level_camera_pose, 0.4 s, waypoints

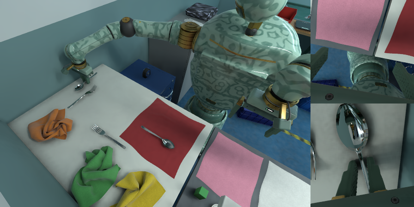R -397 611 627, -10 99 6, -90 -12 43, 17. L 331 403 233, 0 100 0, -81 0 59, 110. Base. Camera 1405, 3 79 61, 100 -4 0
R401653407490599506410488543017 L583601308500600500419500559110 B500500500

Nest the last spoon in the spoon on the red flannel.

R400654407489599506411487543009 B500499500
